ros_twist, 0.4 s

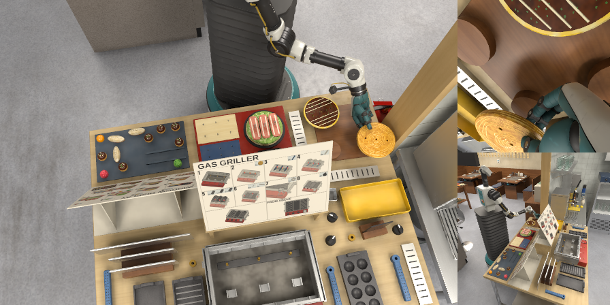R 581 -407 91, 70 -72 -5, -4 3 -100, 7, tips 16 35 123, 23 57 124, 6 56 124, -10 41 57, -22 41 51. Base. Camera 334 -1214 1538, -14 34 -93, 94 34 -2

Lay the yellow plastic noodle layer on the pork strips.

twist: {linear: {x: -0.076, y: -0.044, z: 0.022}, angular: {x: -0.09, y: -0.11, z: 0.00}}
gripper: {position: 0.000}
thumb: {thumb_x: 0.000, thumb_y: 0.000, thumb_z: 0.000}
index: {index_x: 0.000, index_y: 0.000, index_z: 0.000}
middle: {middle_x: 0.000, middle_y: 0.000, middle_z: 0.000}
ring: {ring_x: 0.000, ring_y: 0.000, ring_z: 0.000}
little: {little_x: 0.000, little_y: 0.000, little_z: 0.000}
cmd_vel: {linear: {x: 0.000, y: 0.000}, angular: {z: 0.000}}
